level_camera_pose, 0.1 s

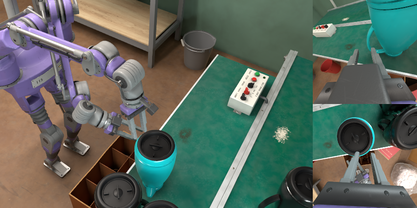R -15 838 631, 13 99 -8, -73 4 -68, 32. L -18 1019 753, 87 49 -5, -18 23 -96, 35. Camera 1175, 4 74 67, 100 -5 0
R496710408513599492427504432032 L496755438587549495482523404035

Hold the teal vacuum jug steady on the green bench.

R497710408 L505762435587549495482523404035
